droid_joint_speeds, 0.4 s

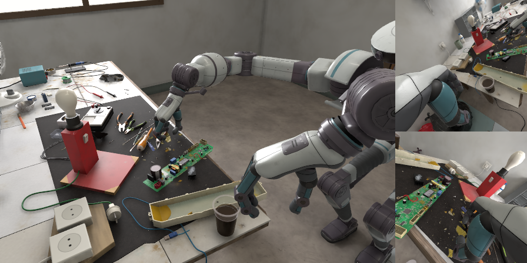R joints 116 76 -63 101 81 -60 10, 821 -471 14, 4 1 -100, 96 27 4, 21, tips 24 29 133, 25 87 135, 8 54 93. L joints 151 45 -83 93 93 -72 15, 868 137 216, -1 1 -100, -81 59 1, 56, tips 21 -19 153, 30 -96 154, 5 -96 155. Torso joints 104. Camera 1165 380 603, -41 -74 -53, -86 50 -2

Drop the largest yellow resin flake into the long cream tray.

[-0.01, 0.01, 0.00, 0.01, 0.01, 0.02, -0.01, 0.83, 0.000, 0.000, 0.000, 0.000, 0.000, 0.000, 0.000, 0.000, 0.000, 0.00, 0.00, 0.00, 0.00, 0.00, 0.00, 0.00, 0.53, 0.000, 0.000, 0.000, 0.000, 0.000, 0.000, 0.000, 0.000, 0.000, 0.000]
